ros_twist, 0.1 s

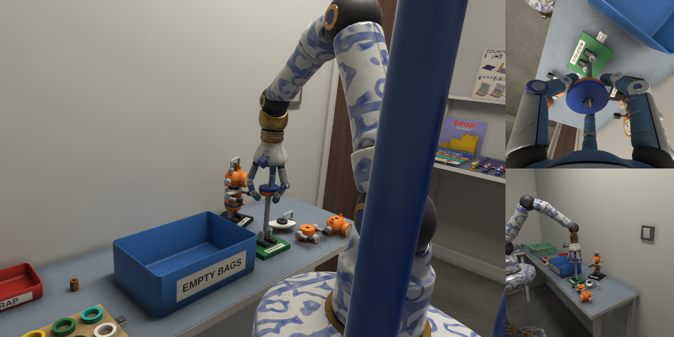R 522 -61 958, 0 -1 -100, 95 31 0, 38, tips 0 -28 147, 23 13 146, -23 13 146. Base. Camera -282 422 1305, 85 -45 -28, -46 -89 6

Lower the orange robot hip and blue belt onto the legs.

twist: {linear: {x: -0.019, y: 0.002, z: -0.046}, angular: {x: 0.07, y: -0.15, z: -0.01}}
gripper: {position: 0.037}
thumb: {thumb_x: 0.000, thumb_y: 0.000, thumb_z: 0.000}
index: {index_x: 0.000, index_y: 0.000, index_z: 0.000}
middle: {middle_x: 0.000, middle_y: 0.000, middle_z: 0.000}
cmd_vel: {linear: {x: 0.000, y: 0.000}, angular: {z: 0.00}}
